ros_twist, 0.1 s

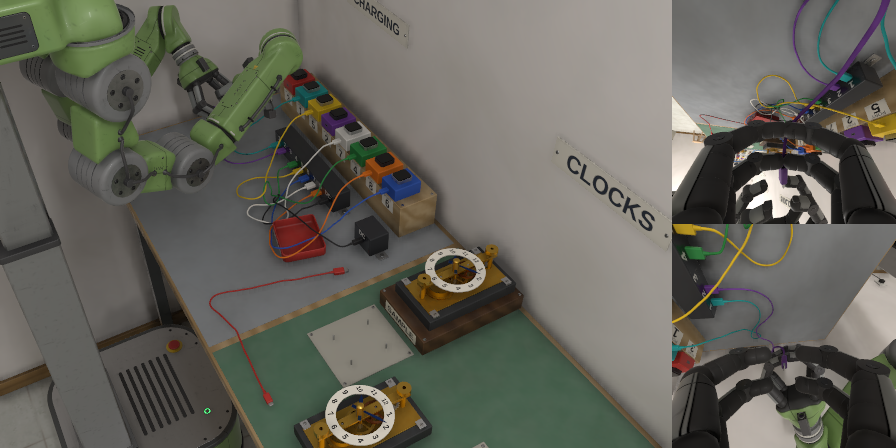R 409 90 1019, -21 59 -78, -98 -12 17, 23, tips 18 -19 131, 18 19 130, -18 19 131, -18 -19 131. L 394 148 968, 24 -66 -71, 94 34 0, 0, tips 19 4 131, 18 -4 131, -18 -7 130, -18 8 130. Base. Camera -98 -1275 1966, 36 64 -68, 87 -49 -1

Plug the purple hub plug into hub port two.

right_twist: {linear: {x: -0.018, y: 0.051, z: -0.062}, angular: {x: -0.04, y: 0.03, z: 0.04}}
right_gripper: {position: 0.023}
right_thumb: {thumb_x: 0.000, thumb_y: 0.000, thumb_z: 0.000}
right_index: {index_x: 0.000, index_y: 0.000, index_z: 0.000}
right_middle: {middle_x: 0.000, middle_y: 0.000, middle_z: 0.000}
right_ring: {ring_x: 0.000, ring_y: 0.000, ring_z: 0.000}
left_twist: {linear: {x: 0.000, y: 0.000, z: 0.000}, angular: {x: 0.00, y: 0.00, z: 0.00}}
left_gripper: {position: 0.000}
left_thumb: {thumb_x: 0.000, thumb_y: 0.000, thumb_z: 0.000}
left_index: {index_x: 0.000, index_y: 0.000, index_z: 0.000}
left_middle: {middle_x: 0.000, middle_y: 0.000, middle_z: 0.000}
left_ring: {ring_x: 0.000, ring_y: 0.000, ring_z: 0.000}
cmd_vel: {linear: {x: 0.000, y: 0.000}, angular: {z: 0.00}}
